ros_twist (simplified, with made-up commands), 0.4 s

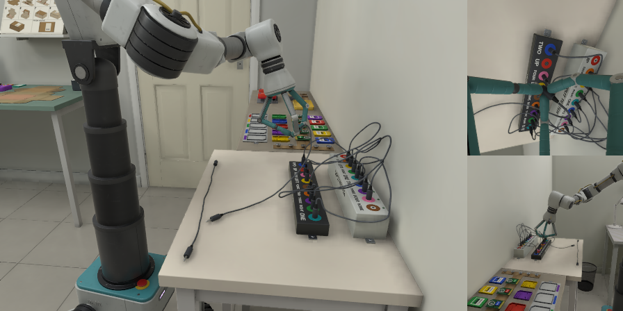R 559 61 116, 35 -6 -94, 93 -14 35, 9, tips 0 -11 165, 10 5 166, -9 4 166. Base. Camera 611 -817 426, -24 90 -38, 97 25 0

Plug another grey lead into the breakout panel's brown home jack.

twist: {linear: {x: 0.114, y: -0.142, z: -0.067}, angular: {x: -0.02, y: -0.40, z: 0.46}}
gripper: {position: 0.000}
thumb: {thumb_x: 0.000, thumb_y: 0.000, thumb_z: 0.000}
index: {index_x: 0.000, index_y: 0.000, index_z: 0.000}
middle: {middle_x: 0.000, middle_y: 0.000, middle_z: 0.000}
cmd_vel: {linear: {x: 0.000, y: 0.000}, angular: {z: 0.000}}
